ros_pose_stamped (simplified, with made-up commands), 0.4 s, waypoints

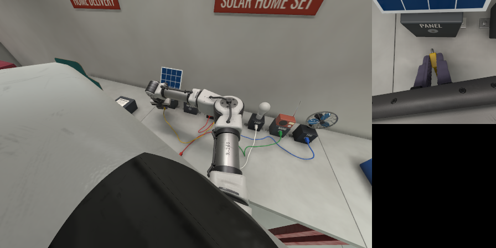R 604 597 52, 42 31 -85, 58 -82 -1, 11. Base. Camera 229 55 547, 51 48 -71, 69 -73 0
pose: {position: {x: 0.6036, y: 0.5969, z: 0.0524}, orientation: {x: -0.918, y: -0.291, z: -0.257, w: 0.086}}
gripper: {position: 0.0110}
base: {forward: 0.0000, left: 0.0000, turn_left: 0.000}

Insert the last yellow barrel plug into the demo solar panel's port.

pose: {position: {x: 0.6071, y: 0.6134, z: 0.0520}, orientation: {x: -0.946, y: -0.179, z: -0.266, w: 0.054}}
gripper: {position: 0.0000}
base: {forward: 0.0002, left: 0.0001, turn_left: 0.000}
